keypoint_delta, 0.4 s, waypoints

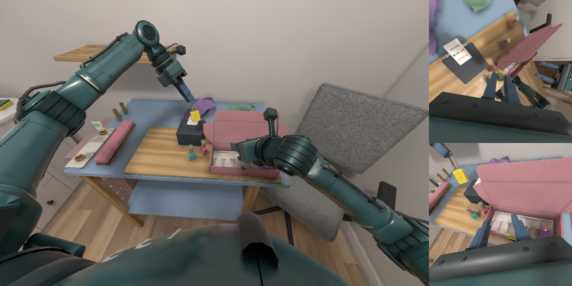R 87 337 339, -31 59 75, 93 3 36, 46. L -90 260 493, 51 86 -8, 53 -38 -76, 17. Base. Camera 511, 0 70 71, 100 0 0

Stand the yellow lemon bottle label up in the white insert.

R471491483470461500462456518 L508515426511483480518487462 B500500500
